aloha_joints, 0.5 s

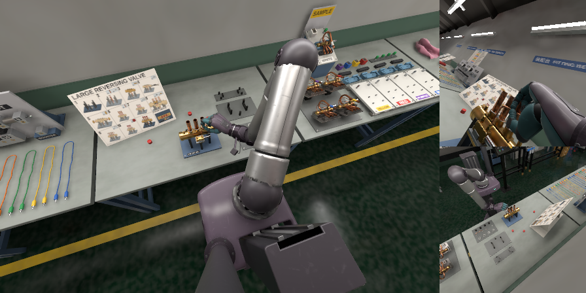R joints 34 58 9 127 -78 -85 -2, 443 79 182, 49 65 -58, 42 40 81, 0, tips 18 38 106, 19 51 108, 6 45 63, -11 43 56, -22 41 51. Torso joints 812. Base. Camera 3 134 822, 44 -14 -89, -30 -95 0
[0.589, 1.018, 0.154, 2.217, -1.365, -1.489, -0.036, 0.00, 0.018, 0.038, 0.106, 0.019, 0.051, 0.108, 0.006, 0.045, 0.063, -0.011, 0.043, 0.056, -0.022, 0.041, 0.051, 0.812, 0.000, 0.000, 0.000]

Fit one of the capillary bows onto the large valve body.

[0.585, 1.070, 0.149, 2.191, -1.369, -1.495, -0.061, 0.00, 0.018, 0.042, 0.104, 0.020, 0.047, 0.105, 0.006, 0.045, 0.063, -0.011, 0.043, 0.056, -0.021, 0.041, 0.051, 0.812, 0.000, 0.000, 0.000]
